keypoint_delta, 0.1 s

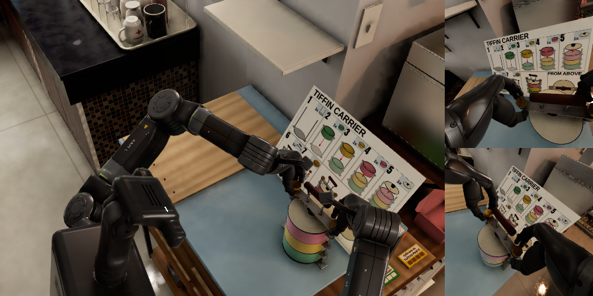R 279 888 592, -26 96 13, 43 0 90, 32, tips 15 23 124, 24 70 125, 6 71 125, -10 40 66, -21 39 59. L 195 888 712, 27 95 -13, -43 0 -90, 32, tips 15 -23 124, 24 -70 125, 6 -70 125, -10 -40 65, -21 -39 59. Base. Camera 1088, 1 73 69, 100 -1 0

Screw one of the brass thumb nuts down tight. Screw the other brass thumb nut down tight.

R500500500503501504499501496t500502500i500498500m500498500r500500500l500500500 L501500500501501503497501495t500497500i500502500m500503500r500500501l500500500 B500500500
